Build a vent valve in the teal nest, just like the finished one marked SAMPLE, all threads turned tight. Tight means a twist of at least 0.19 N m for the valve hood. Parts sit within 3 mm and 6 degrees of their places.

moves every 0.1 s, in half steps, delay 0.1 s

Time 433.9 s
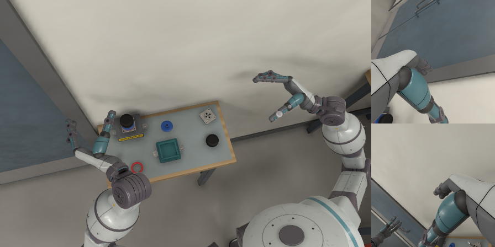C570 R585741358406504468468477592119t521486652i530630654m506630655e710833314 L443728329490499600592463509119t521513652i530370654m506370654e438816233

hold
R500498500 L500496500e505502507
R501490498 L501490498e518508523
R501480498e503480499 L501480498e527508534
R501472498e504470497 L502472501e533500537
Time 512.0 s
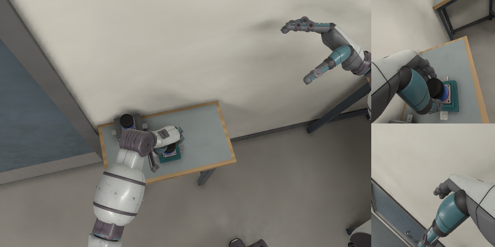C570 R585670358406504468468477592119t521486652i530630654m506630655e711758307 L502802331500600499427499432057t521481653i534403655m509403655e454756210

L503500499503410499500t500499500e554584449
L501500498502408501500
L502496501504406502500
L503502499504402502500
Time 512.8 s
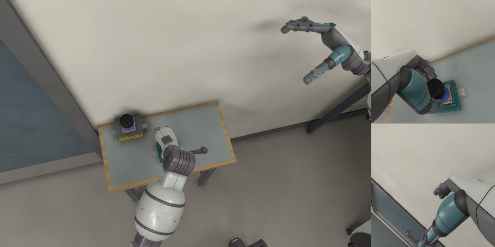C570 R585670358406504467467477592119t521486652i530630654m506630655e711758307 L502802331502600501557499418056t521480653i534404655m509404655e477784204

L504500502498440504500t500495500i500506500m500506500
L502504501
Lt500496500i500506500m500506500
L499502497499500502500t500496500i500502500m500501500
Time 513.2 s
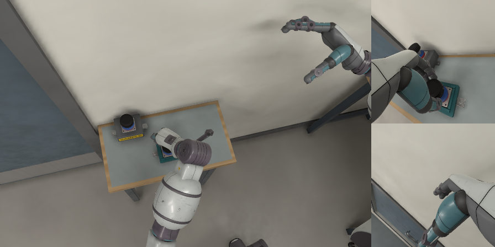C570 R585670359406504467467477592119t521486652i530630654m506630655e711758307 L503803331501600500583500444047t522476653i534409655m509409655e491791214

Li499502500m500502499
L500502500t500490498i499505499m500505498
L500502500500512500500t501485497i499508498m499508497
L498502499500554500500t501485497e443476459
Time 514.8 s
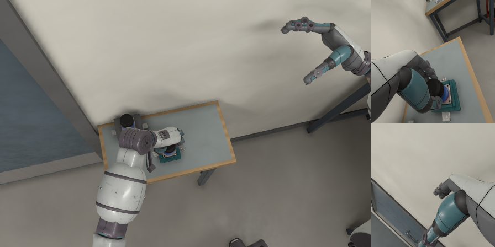C570 R585670358406504468468477592119t521486652i530630654m506630655e711758308 L502803331499600501410500456043t523474653i534410654m509410654e457761211

L499504502496614500500t500496500i500502500m500502500
L499504502496606500500t501500500i500499500m500499500
L499500502496568503500t500501500
L499498502496520503500t500501500i500499500m500499500
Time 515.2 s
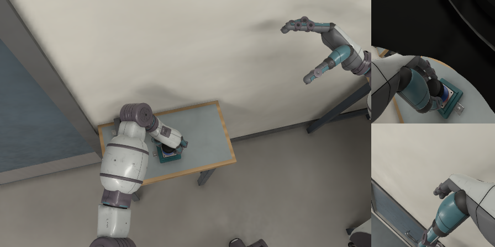C570 R585670358406504467467477592119t521486652i530630654m506630655e711758308 L502803331501600501405501530046t523475653i534409655m509409655e462755233

L500498500499460502500i500499500m500499500
L498500499500412500500t499503500i500497500m500497500
L497500496500390500500t500504500i500496500m500496500
L496498498501388498500i500496500m500496500
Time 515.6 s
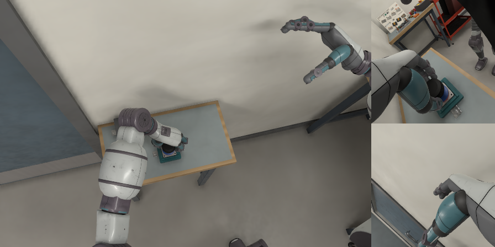C570 R585670358406504467467477592119t521486652i530630654m506630655e711758308 L502803331499600499400499494051t523478653i534407655m509407655e461757228

L500498500503394499500t500502500i500498500m500498500
L501498498504402497500
L503498499504408497500t499500500
L501498498503412499500i499500500
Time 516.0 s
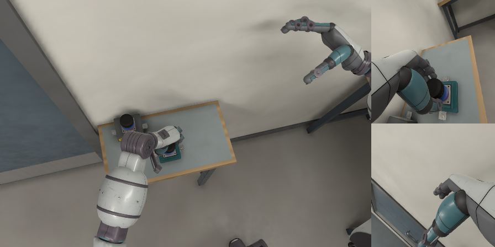C570 R585670358406504468468477592119t521486652i530630654m506630655e711758308 L502803331500600499431499427056t523480653i534404655m509404655e457762209

L503498499504414500500
L503500499504410500500
L504500500502408501500
L504500500502402501500
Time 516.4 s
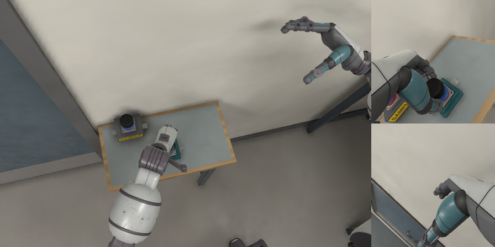C570 R585670358406504467467477592119t521486652i530630654m506630655e711758308 L502803331501600499489500401056t522480653i533404655m509404655e460769200

L504498502501394503500
L504500502501388503500
L504498502501384503500
L504500500499408502500t500496500i500503500m500504500e584542568
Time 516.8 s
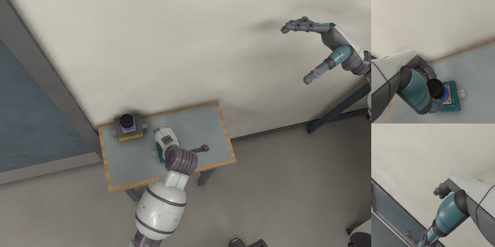C570 R585670358406504467467477592119t521486652i530630654m506630655e711758308 L502803331502600501562500421056t522480653i533404655m509404655e476783205

L504502500498454504500t500495500i500505500m500505500
L499502502m500505500
L498504499t500496500i500505500m500505500
Lt500501500i500505500m500501500
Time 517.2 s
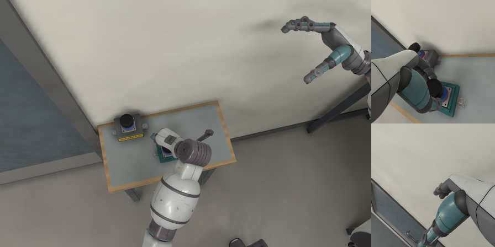C570 R585670358406504467467477592119t521486652i530630654m506630655e711758307 L502803331500600500583500444048t522477653i533409655m509409655e487788214

Lt500497500i500501500m500502500
Lt500490498i500503499m500504498
L501502498500524500500t501483497i499505499m500507498
L498502499500568500500t501483497i499506499
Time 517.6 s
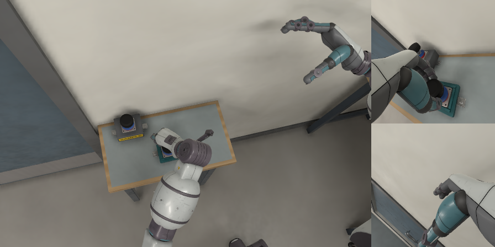C570 R585670358406504467468477592119t521486652i530630654m506630655e711758307 L503803331500600500582500442046t522476653i534410654m509409654e487788214

L496502498500602500500t501484497i499508499m500509498
L496502498501612498500e399432434
L498502499501610498500
L497502501499602497500
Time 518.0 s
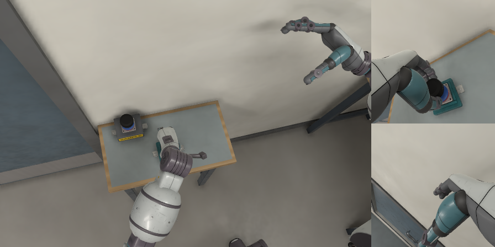C570 R585670358405504468468477592119t521486652i530630654m506630655e711758307 L502803331498600500525500403044t523474653i533409655m509410654e471779203

L497502501500596496500
L497504501500592496500
L497504501499590497500
L497504501499588497500
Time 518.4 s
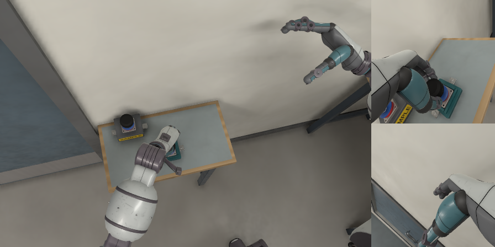C570 R585670358406504468468477592119t521486652i530630654m506630655e711758308 L502803331499600501457500410044t523474653i533410655m509410654e458765201

L496504503498590499500
L497504501498592499500
L499504502496598500500
L499504502496604500500t499488498i499507499m500506498
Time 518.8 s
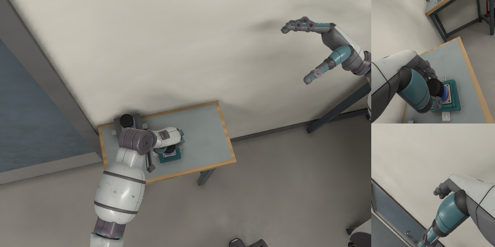C570 R585670358405504468468477592119t521486652i530630654m506630655e711758308 L502803331500600502410500455044t523474653i533410655m509410654e455759211

L499504502497610501500t500495500i500502500m500503500
L501504503497608501500t501500500i500499500m500500501
L501502503496574503500t501501500m500499500
L500500500496526503500i500499500
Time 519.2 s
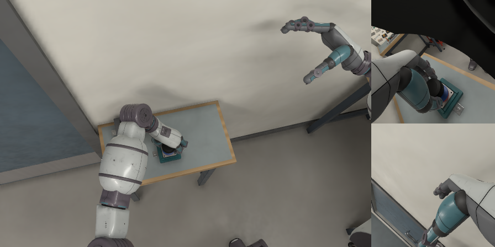C570 R585670358406504467467477592119t521486652i530630654m506630655e711758308 L502803331501600501404501529047t523476653i534409655m509409655e461753232

L498498499499464502500t499501500i500499500m500499500
L496496498499416502500t499502500i500497500m500497500
L497498496500394500500t500504500i500496500m500496500
L499498497503390499500t500504500i500496500m500496500
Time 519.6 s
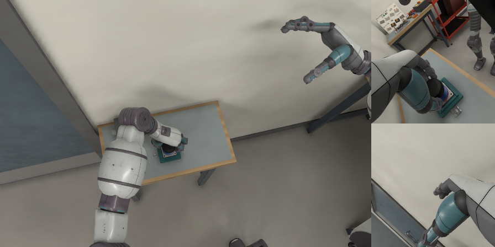C570 R585670358406504467467477592119t521486652i530630654m506630655e711758308 L502803331499600499400499496051t523478653i534406655m509406655e460755229

L500498500504396497500t500502500i500498500m500498500
L500498500504404497500
L503498499504408497500t499500500i500501500e502528427
L503498499503410499500e523548438
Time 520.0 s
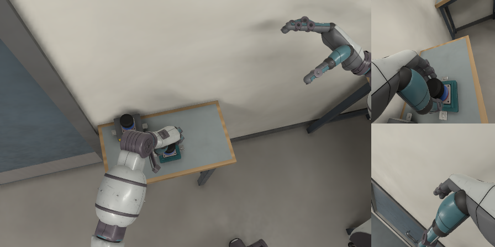C570 R585670358406504468468477592119t521486652i530630654m506630655e711758308 L502803331499600499429499430057t523480653i534403655m509404655e456760209

L503498499503410499500
L503500499504408500500
L503500499504406502500e550560486
L503500499502402501500
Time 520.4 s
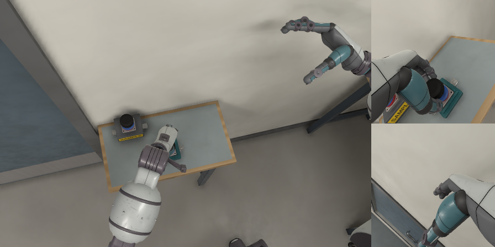C570 R585670358406504467467477592119t521486652i530630654m506630655e711758307 L502803331501600500487500401056t522481653i534404655m509404655e461769200

L504500502502394501500
L504500502501388503500
L504498502498386504500
L504498502498406504500t499497500i500503500m500504500e584542573
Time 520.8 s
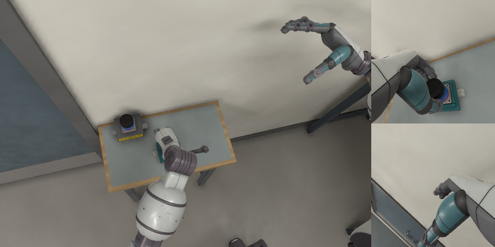C570 R585670358406504467467477592119t521486652i530630654m506630655e711758307 L502803330502600500560499420056t522481653i534404655m509404655e477784204

L504502502500450504500t499495500i500505500m500505500
L500504500500484504500i500505500m500505500
Lt500496500i500505500m500501500
Lt500496500i500502500m500499500
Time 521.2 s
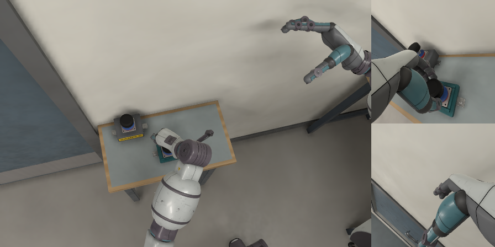C570 R585670359406504467467477592119t521486652i530630654m506630655e711758308 L503803331500600501583500444048t521477653i534408655m509408655e489790213

Li499502499m500503499
Lt500490498i499505499m500506498
L500500500498520499500t501484497i499509499m500509498
L498500499498564499500t501485497i499509499
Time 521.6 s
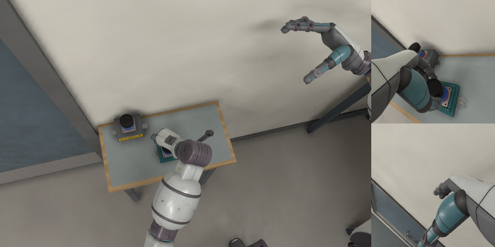C570 R585670359406504468468477592119t521486652i530630654m506630655e711758307 L503803331500600500582500443045t521475653i534409654m509409654e489790214

L496502498500600500500t501485497i499510498m500509498e408450430
L496502498501612498500t501484497
L496502498501610498500
L498502499502604496500
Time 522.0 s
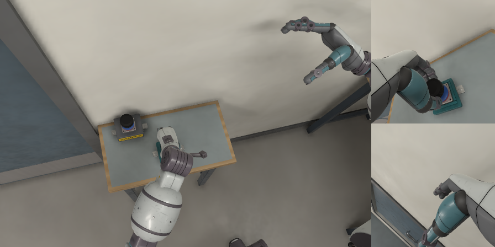C570 R585670358406504468468477592119t521486652i530630654m506630655e711758307 L502803331499600499527500404044t522474653i534410654m509410654e473781203

L498502499500598496500
L497502501500594496500
L497502501499592497500
L497502501499590497500
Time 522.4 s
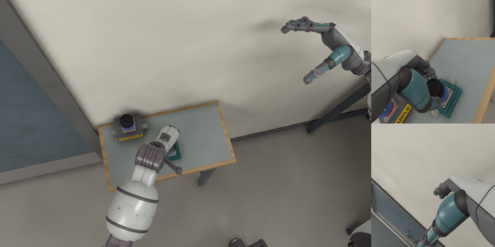C570 R585670358406504468468477592119t521486652i530630654m506630655e711758307 L502803331499600500457500410044t522474653i534410654m509410654e459767201

L497504501499590497500
L497504501498592499500
L499504502497598501500
L499504502497606501500t500487498i499507499m500506499
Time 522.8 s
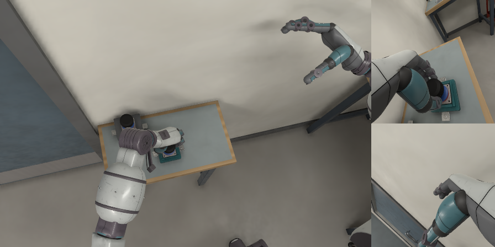C570 R585670358406504468468477592119t521486652i530630654m506630655e711758307 L502803331499600501411500455044t522474653i534410654m509410654e456760211

L499504502497610501500t500495500i500503500m500502500
L499504502497608501500t500501500i500499500m500499500
L499500502497574501500
L499498502496526503500t500501500i500499500m500499500
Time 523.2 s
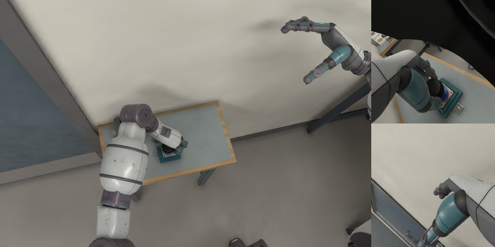C570 R585670358406504467467477592119t521486652i530630654m506630655e711758307 L502803331501600502404500529046t522476653i534409655m509409654e461754232

L500498500497464501500m500499500
L499498497499416502500t500502500i500498500m500497500
L497500496500394500500t500504500i500496500m500496500
L498498499501390498500i499496500m500497500
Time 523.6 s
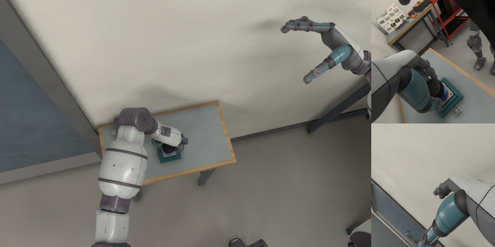C570 R585670359406504467467477592119t521486652i530630654m506630655e711758307 L502803331499600499400499496050t522477653i534407655m509406654e460756229

L498498499504396497500i500498500
L501498498504404497500
L503498499504408497500t499500500
L504500497503410499500e521546439
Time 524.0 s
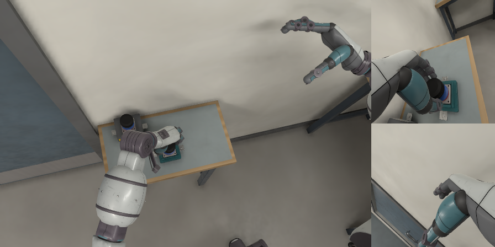C570 R585670358406504468468477592119t521486652i530630654m506630655e711758307 L502803331500600499429499430056t522480653i534404655m509404654e457761209

L503500499503410499500e538560452
L503500499503408499500
L502498501504406502500
L503500499501402503500i499500500
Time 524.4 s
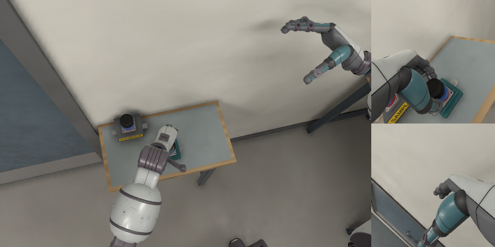C570 R585670358406504467467477592119t521486652i530630654m506630655e711758307 L502803331501600499487499401056t521480653i534404655m509404654e462771200

L504502500501394503500
L504500502501388503500
L506500501501386503500
L504500500500406504500t500496500i500503500m500503500
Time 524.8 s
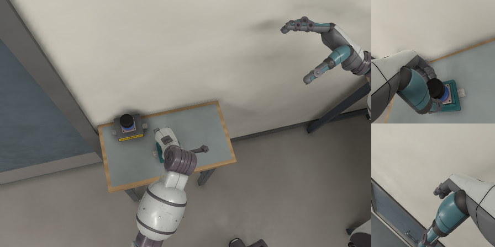C570 R585670358406504467467477592119t521486652i530630654m506630655e711758307 L502803331502600501568499427056t521480653i533404655m509404654e484788208

L504502500498450504500t500495500i500505500m500505500
L500502500498484504500t500495500m500505500
L498502499t500495500i500505500m500505500
Lt500501500i500505500m500505500
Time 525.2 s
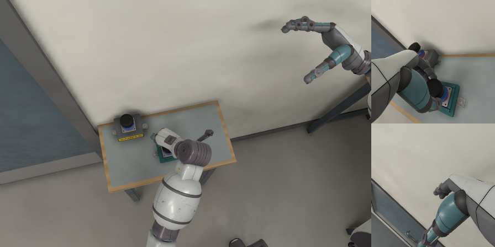C570 R585670359406504467467477592119t521486652i530630654m506630655e711758307 L502803331500600501583500444048t521476654i533408655m509408655e491791213

Lt500498500i500501500m500501500
Lt501491498i500503499m500503499
L502502501500522500500t501484497i499505499m500505498
L500502500500564500500t502483497i499507499m499507498e435472452
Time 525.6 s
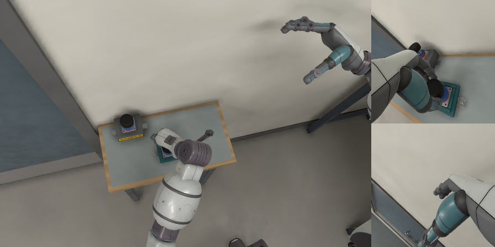C570 R585670358406504467468477592119t521486652i530630654m506630655e711758307 L503803331500600500582500443046t521475653i534409655m509410655e491791214

L498502499500598500500t501483497i499509499m499509498
L496504498499612497500t501484497m500509498
L496502500499612497500
L497504501500604496500
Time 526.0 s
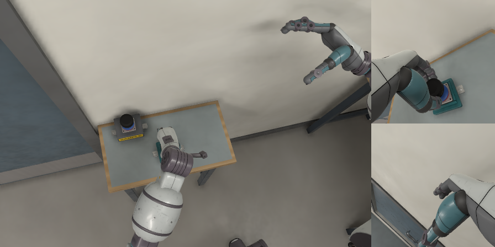C570 R585670358406504468468477592119t521486652i530630654m506630655e711758307 L502803331498600499527500404044t522474653i533409655m509410654e474782203

L497504501500596496500
L497504501499592497500
L497504501499592497500
L497504501499592497500
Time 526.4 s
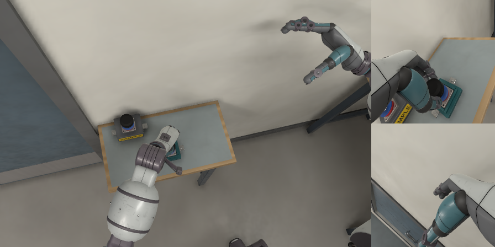C570 R585670358405504468468477592119t521486652i530630654m506630655e711758307 L502803331498600500458500409044t522474653i534410655m509411654e460768201

L499504502499594497500
L499504502496596498500
L499504502496604500500
L499504502497610501500t500489498i499506499m500505499
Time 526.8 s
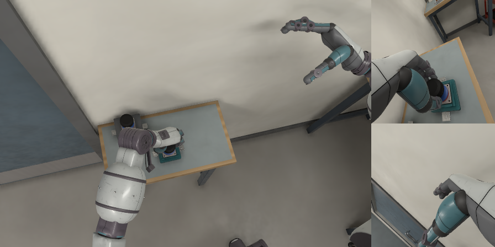C570 R585670358406504468468477592119t521486652i530630654m506630655e711758308 L502803331500600501410500457044t522474653i534409655m509410654e457761212

L501504503497614501500t500497500i500502500m500502500
L502504501496604503500t500501500i500499500m500499500
L502500501496564503500
L500498500498514504500i500499500m500499500
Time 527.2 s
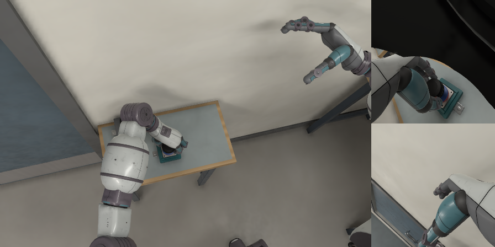C570 R585670358406504467467477592119t521486652i530630654m506630655e711758308 L503803331501600501405501531047t522476653i534409655m509410655e462755233

L498498499499454502500t500500499i500499500m500498500
L498498499500410500500t500503500i500496500m500496500
L497498496501390498500t500505500i500495500m500495500
L499498497501388498500m500496500
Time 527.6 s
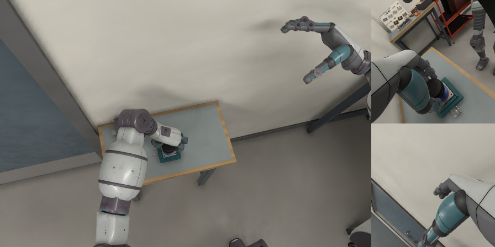C570 R585670358406504467467477592119t521486652i530630654m506630655e711758308 L502803331499600499402499481053t522479653i534405655m509406655e459759222

L500498500503396499500t500502500i500499500
L500498500503404499500
L500498500504408497500t500499500
L501500498504412497500
